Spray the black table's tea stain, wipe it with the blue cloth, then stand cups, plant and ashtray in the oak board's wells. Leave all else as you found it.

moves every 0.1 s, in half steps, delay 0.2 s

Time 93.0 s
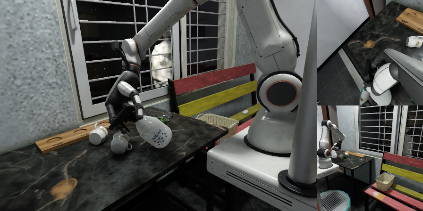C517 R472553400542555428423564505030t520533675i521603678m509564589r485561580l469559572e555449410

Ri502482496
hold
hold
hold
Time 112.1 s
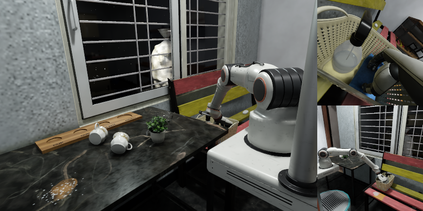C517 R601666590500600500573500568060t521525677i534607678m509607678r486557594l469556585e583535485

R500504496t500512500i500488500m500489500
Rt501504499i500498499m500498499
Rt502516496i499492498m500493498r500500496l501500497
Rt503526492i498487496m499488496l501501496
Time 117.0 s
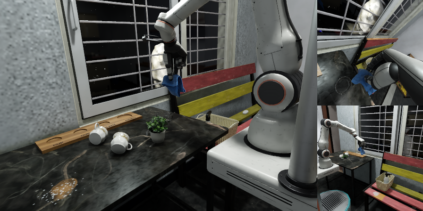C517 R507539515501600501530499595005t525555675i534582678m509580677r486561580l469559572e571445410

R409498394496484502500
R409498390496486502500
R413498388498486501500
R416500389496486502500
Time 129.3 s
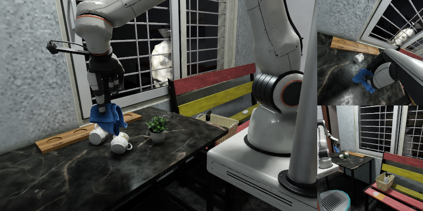C517 R450544416499600499484500599004t526555675i534582678m508579677r486561580l469559572e559447394

R596468584501514497500
R596474584501514497500
R596478588503514497500
R596482588503514497500
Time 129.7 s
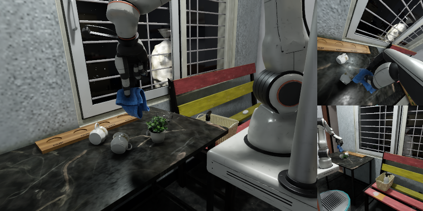C517 R470535434499600499493501600005t525555675i534582678m508579677r486561580l469559572e578443396

R593486587502514499500
R592490590504514498500
R595492591503514497500
R594494593503514497500
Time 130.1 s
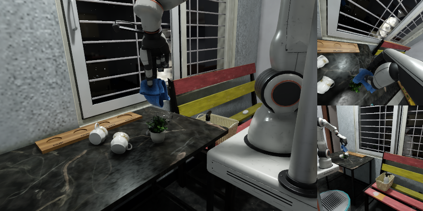C517 R490531453498600498503502600005t525555675i534582678m508579677r486561580l469559572e592443394

R591496592504514498500
R592498594504514498500
R589498593504514498500
R587498594504514498500
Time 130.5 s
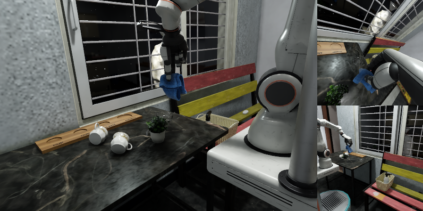C517 R512530475499600499514502599005t524555675i534582678m509579677r486561580l469559572e598444387

R587500598504514498500
R587500598504514498500
R588500600503516497500
R583502598504516498500
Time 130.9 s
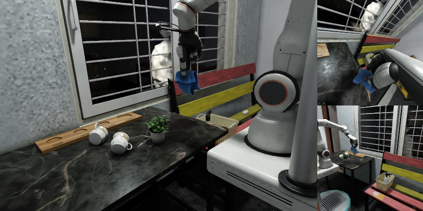C517 R528530493498600498522502597005t524555675i534582678m509579677r486561580l469559572e594444386

R584506600504514498500
R584510600505514497500
R582514601505514497500
R582520601504514498500
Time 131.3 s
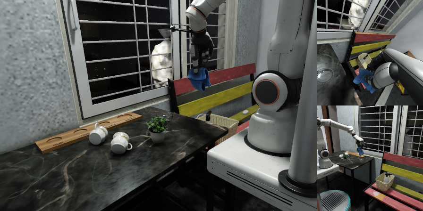C517 R546531515498600498532502595005t524555675i534582678m509580677r486561580l469559572e587443393

R578528598504514498500
R578536596504514498500
R575544595503514497500
R575554595503514497500
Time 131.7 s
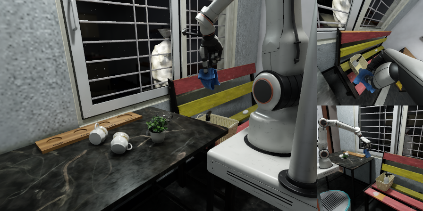C517 R564535537498600499542502591005t523555675i534581678m509580677r486561580l469559572e582444409

R569564592505514497500
R566574586506516499500
R560580578504514498500
R557588575504514498500
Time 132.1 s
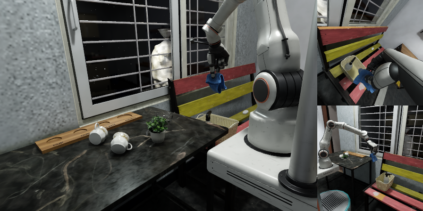C517 R579547557499600498551502586005t523555675i534581678m509580677r486561580l469559572e581450430

R552598569504514498500m499487494
R546604562504514498500
R543608555504514498500
R537610551505514497500
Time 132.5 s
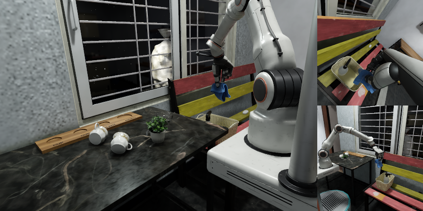C517 R591566574499600498559502581005t523555675i534581678m508580677r486561580l469559572e582461450

R532618545505514497500i497484494
R527622538504514498500
R521626530504514498500
R515626522504512498500t502527489
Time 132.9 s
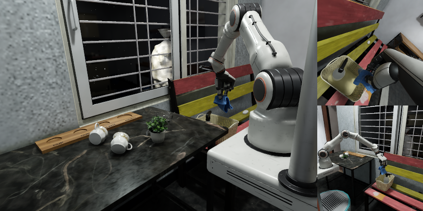C517 R600594586499600499568501573005t522554675i534581678m508580677r486561580l469559572e584483470

R509630514504508498500
R503630507504504498500
R499632503
R498630501
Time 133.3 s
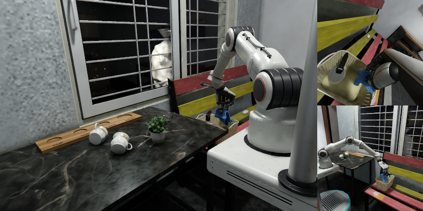C517 R603622591500600499573501568005t522554675i534581678m508580677r486561580l469559572e584503480

R499622498
R498610496
R499588498
R499564498
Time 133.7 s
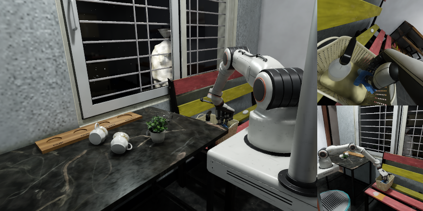C517 R603649591500600499573501568005t522554675i534581678m508580677r486561580l469559572e584523484

R499538498
R497518499
hold
R499502498
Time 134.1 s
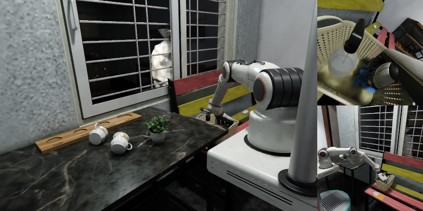C517 R603662591500600500573500568005t522554675i534580678m508580677r486561580l469559572e584532485

hold
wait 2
Rt502519493i497491496m500492496r500499502l501499502
Rt500500499i499504499m501505499r500497505l500499504
Rt499483501i499516500m501516500r500495509l500499507
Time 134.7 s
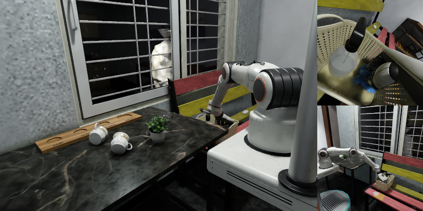C517 R603662591500600500573500568005t522554675i534580678m508580677r486561580l469559573e584532485

Rt499479502i500517501m500517501r500498510l501497509
Rt499480501i500515500m500515501r500499507
Rt500492500i500509500m500509501l501498504
Rt500499500i500506500m500501500r500500502l500500502
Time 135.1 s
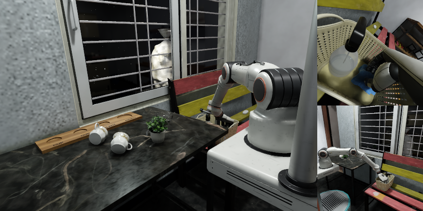C517 R603662591500600500573500568033t521540676i533594678m509595677r486557589l469557580e584532485

Rm500498500
Rt500502500i500503500m500499500
Rt501510498i500496499m500497499r500500498l501500498
Rt501518497i499491499m500494498r500500496l501501496
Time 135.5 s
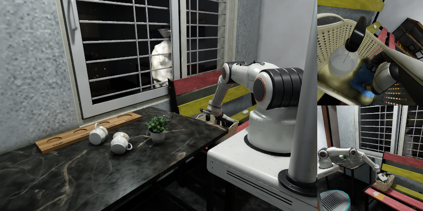C517 R603662591500600500573500568048t521533677i533604678m509600678r486557593l470555585e584532485

Rt502523494i499488498m500490497r500500496
Rt501515496i499491499r500500496l501501496
Rt500504500i500496500m500496500r500500496l501501497
Rt499497502i500499501m500500501r500501496l501501497
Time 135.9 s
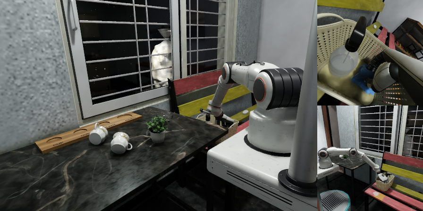C517 R603662591500600500573500568023t522550673i533596677m509594676r486557590l470556581e584532485

R498496496t499495502i501500501r500501496l500501497
Rm500500501r499501496l500500497
Rt500497501l500501497
Rt500497501r499502498l500501499
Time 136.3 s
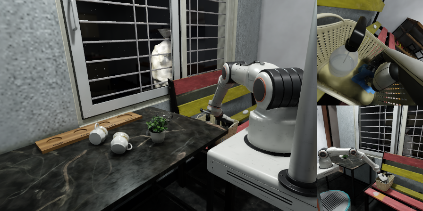C517 R603662591500600500573500568023t522549675i533594678m509592676r486558584l470558576e584532485

Rr500501501l500500501
Rr500500503l501499503
Rt500499500i500501500m500501500r500499504l501498504
Rt500498500r500500504l501499504
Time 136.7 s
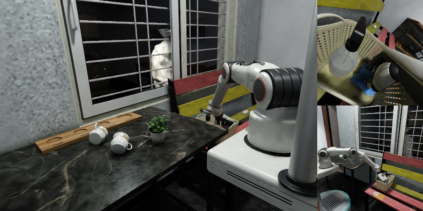C517 R603662591500600500573500568026t522546676i534594678m509592677r486559583l469559575e584532485

R499492498r500500503
R499476498t500494501i500503501m500504501r500500503l500500502
R500454500t500489501i500507500m500509501r500500503l500500502
R501434502t500486501i500509500m500510501r500500503l500500502
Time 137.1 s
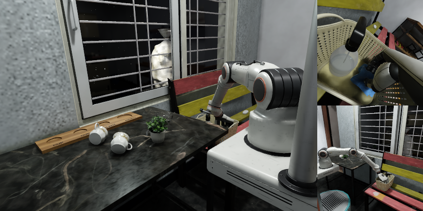C517 R603662591500600500573500568029t522544676i534595678m509593677r486558588l470557580e584531485

R502422499m500507500r500500503l500500502
R501408497l500499502
R499400498r500499502
R497392497501498502500l501499501
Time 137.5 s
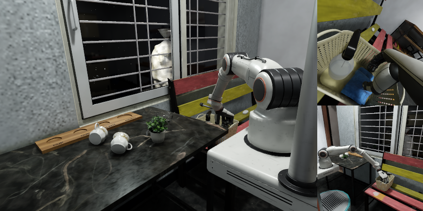C517 R603649591500600501573499568052t522530677i534604678m509603678r486558592l469557582e584520484

R495392494503496503500t500498500i500502500m500503500
R490392492506492504500t500492500i500508500m500508500l501500501
R482392489507488506500t500487500i500513500m500513500
R470400483510486507500t500485500i500514500m500514500
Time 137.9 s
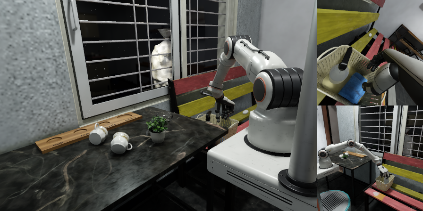C517 R602624591499600504572498570057t522527677i534606678m509606678r486557594l470555584e584496477

R459404479512482508500
R448410473510480508500
R439416469511478510500
R430426464509478511500
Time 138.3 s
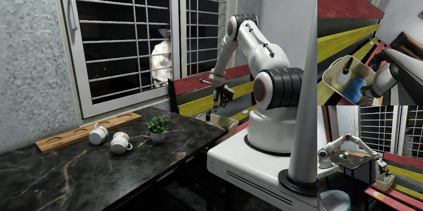C517 R596605589494599511564495576087t521512677i534620678m509621678r486557594l470556585e584482469

R427436461508476512500
R419444458508474512500
R413454454508472512500
R409464452506472513500
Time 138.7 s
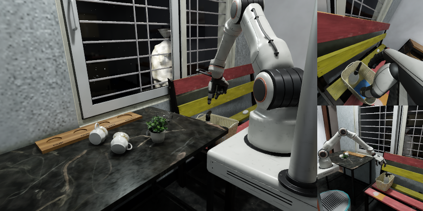C517 R581588582485597517551492586090t521511677i534621678m509622678r486557594l470556585e582467457

R409472450505470511500
R408478448505468511500
R404486445503466512500
R402492446501466513500
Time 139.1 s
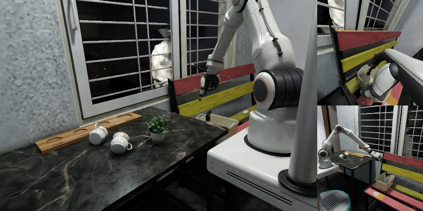C517 R561579573474595518533491594090t521511677i534621678m509622678r486557594l470556585e580459447

R407496446501468513500
R406498444500470515500
R406498444499470516500
R409500445496470515500
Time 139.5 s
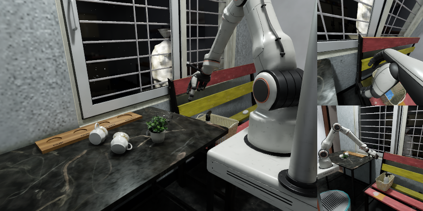C517 R540576561464592513510490599090t521511677i534621678m509622678r486557594l470556585e578456441

R408500443495470518500
R408500443495470518500
R410500443494470516500
R409502441494468516500
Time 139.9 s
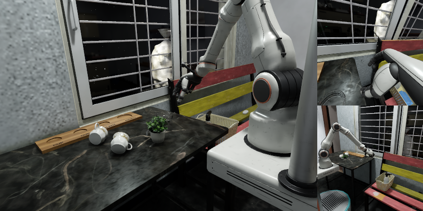C517 R518575548452588502489491599090t521511677i534621678m509622678r486557594l470556585e575455440

R412502444493468514500
R411502440491466515500
R413500441491468515500
R411502440491466515500
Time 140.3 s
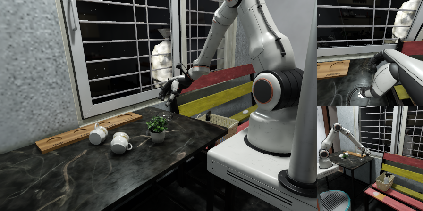C517 R496575533444582484464494593090t521511677i534621678m509622678r486557594l470556585e570458443

R413502441493466514500
R414502438493466514500
R414502438492466512500
R414504438492464512500
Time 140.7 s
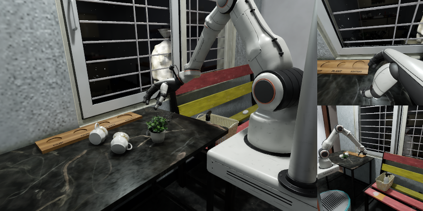C517 R479575521443576468445494583090t521511677i534621678m509622678r486557594l470556585e565461446

R420504440494466511500
R421504438494464511500
R423502439496466511500
R421502439495464509500
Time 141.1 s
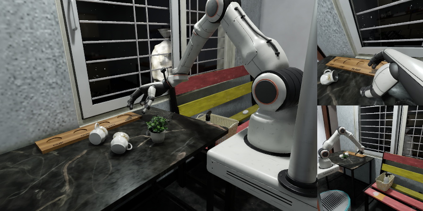C517 R461576506449570449425493566090t521511677i534621678m509622678r486557594l470556585e556468451

R426500440497466508500
R426498440500466509500
R430496440502466510500
R440496446502468510500
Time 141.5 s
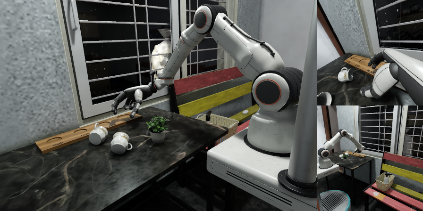C517 R445576492461566435411490544090t521511677i534621678m509622678r486557594l470556585e546478455

R449496451502474508500
R461496463503480505500
R472496473502486504500
R484496485502492504500
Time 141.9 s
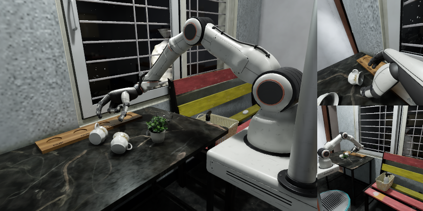C517 R432576479475565428403484520090t521511677i534621678m509622678r486557594l470556585e536487455

R495498494
hold
R502498499
hold
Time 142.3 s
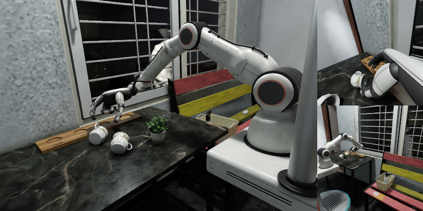C517 R428575475479566428402483512090t521511677i534621678m509622678r486557594l470556585e533490455

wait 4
R504498500
hold
hold
hold
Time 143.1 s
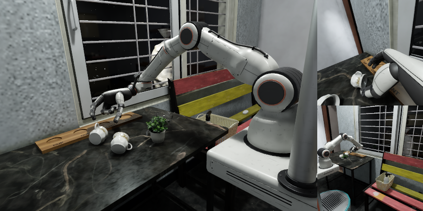C517 R428575475479566428402482513090t521511677i534621678m509622678r486557594l470556585e533490455

R497512484
R492526468
R490538459502500499500
R490538459
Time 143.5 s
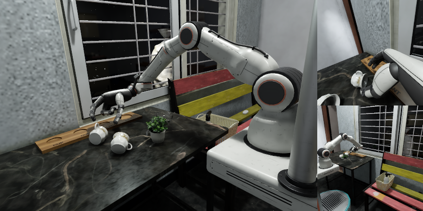C517 R427577473479566428402482513090t521511677i534621678m509622678r486557594l470556585e533490454

R491536460502500499500
R491532462
R494524472
R497516479t500502500i500497500m500497500
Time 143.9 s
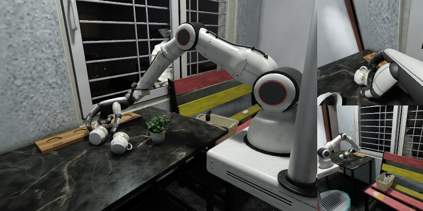C517 R424586464479567428402483512090t521511677i534621678m509622678r486557594l470556585e530490452

R499510487t500505500i500495500m500495500
R501504493i500495500m500495500
Ri500496500m500495500
Rt500503500m500497500
